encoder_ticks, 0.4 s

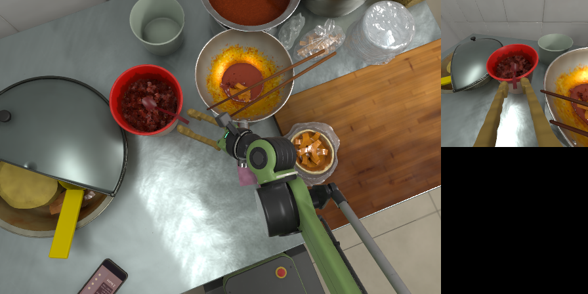R joints 7 24 136 44 55 121, 824 50 984, 63 49 -60, 61 -79 -1, 29. Torso joints 199. Camera 622 60 1841, 14 -7 -99, -37 -93 1
2128,2320,3601,2546,2675,3425,29,199

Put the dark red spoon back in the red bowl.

2163,2226,3529,2563,2700,3394,29,199
